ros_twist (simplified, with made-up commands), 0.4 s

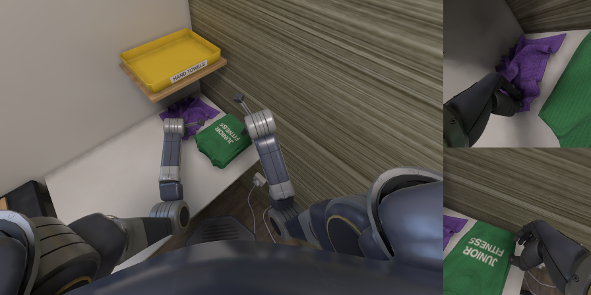R 471 -152 981, 23 32 -92, 57 -81 -14, 31, tips 15 24 124, 21 70 126, 4 70 125, -12 71 121, -28 73 109. L 586 130 841, 2 1 -100, -99 -15 -2, 2, tips 15 -36 125, 21 -52 126, 6 -54 126, -13 -48 121, -27 -49 110. Base. Head -6 60. Camera 100 -7 1510, 49 -5 -87, -11 -99 0

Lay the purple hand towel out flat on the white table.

right_twist: {linear: {x: -0.001, y: 0.000, z: 0.001}, angular: {x: 0.00, y: 0.00, z: 0.00}}
right_gripper: {position: 0.031}
right_thumb: {thumb_x: 0.000, thumb_y: 0.000, thumb_z: 0.000}
right_index: {index_x: 0.000, index_y: 0.000, index_z: 0.000}
right_middle: {middle_x: 0.000, middle_y: 0.000, middle_z: 0.000}
right_ring: {ring_x: 0.000, ring_y: 0.000, ring_z: 0.000}
right_little: {little_x: 0.000, little_y: 0.000, little_z: 0.000}
left_twist: {linear: {x: -0.014, y: 0.033, z: 0.056}, angular: {x: -0.02, y: 0.02, z: -0.26}}
left_gripper: {position: 0.000}
left_thumb: {thumb_x: 0.000, thumb_y: 0.000, thumb_z: 0.000}
left_index: {index_x: 0.000, index_y: 0.000, index_z: 0.000}
left_middle: {middle_x: 0.000, middle_y: 0.000, middle_z: 0.000}
left_ring: {ring_x: 0.000, ring_y: 0.000, ring_z: 0.000}
left_little: {little_x: 0.000, little_y: 0.000, little_z: 0.000}
cmd_vel: {linear: {x: 0.000, y: 0.000}, angular: {z: 0.000}}
head: {pan: 0.00, tilt: 0.00}
